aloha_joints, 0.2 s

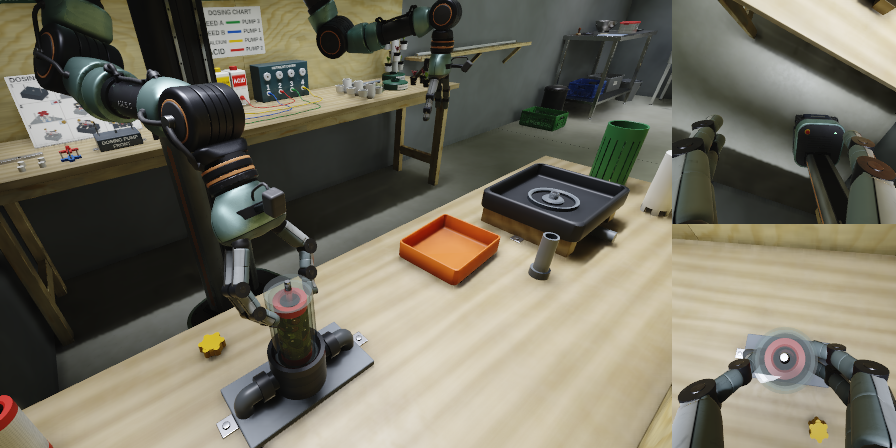R joints 9 27 78 22 -59 99, 574 -453 154, 49 -11 -87, -22 -98 0, 51, tips 0 -34 145, 12 34 147, -12 34 147. L joints 20 15 85 14 -105 89, 517 334 204, 0 0 -100, 0 -100 0, 126, tips 0 75 145, 12 -74 147, -12 -74 147. Torso joints 901. Base. Camera 794 -697 455, -44 73 -52, 86 50 -3
[0.341, 0.258, 1.483, 0.251, -1.827, 1.548, 1.00, 0.000, 0.075, 0.145, 0.012, -0.074, 0.147, -0.012, -0.074, 0.147, 0.162, 0.471, 1.360, 0.388, -1.025, 1.721, 0.40, 0.000, -0.034, 0.145, 0.012, 0.034, 0.147, -0.012, 0.034, 0.147, 0.901, 0.000, 0.000, 0.000]

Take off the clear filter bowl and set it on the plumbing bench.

[0.340, 0.258, 1.484, 0.252, -1.827, 1.548, 1.00, 0.000, 0.075, 0.145, 0.012, -0.074, 0.147, -0.012, -0.074, 0.147, 0.155, 0.497, 1.424, 0.401, -1.077, 1.746, 0.29, 0.000, -0.013, 0.139, 0.012, 0.018, 0.143, -0.012, 0.017, 0.143, 0.901, 0.000, 0.000, 0.000]
